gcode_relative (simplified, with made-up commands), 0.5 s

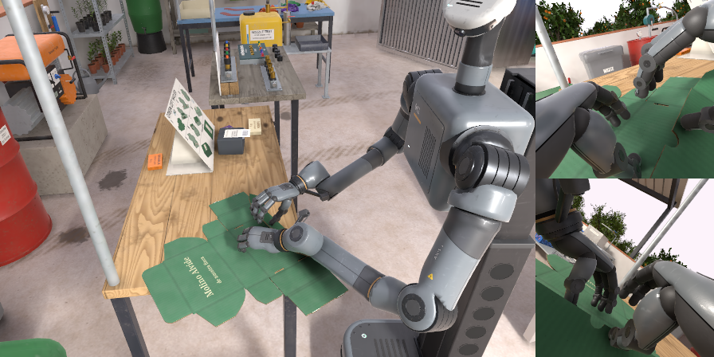R 516 -98 872, 51 35 -79, 65 44 62, 44, tips 16 20 123, 27 80 125, 6 80 124, -16 80 121. L 545 -42 826, 22 -50 -84, -96 6 -28, 51, tips 16 -14 120, 27 -81 124, 6 -81 125, -16 -81 121. Base. Camera 451 849 1655, 5 -83 -55, -100 -4 -3

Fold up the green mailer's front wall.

T1 G91 G1 X-11.8 Y-5.8 Z16.1 A-1.0 B1.6 C0.7 S60.0
T1 M100 (thumb) 1.0 -8.2 -0.2
T2 G91 G1 X0.0 Y0.0 Z0.0 A0.0 B0.0 C0.0 S61.2
T2 M100 (thumb) 1.3 -0.7 0.3
M100 (base) 0.3 0.0 0.1
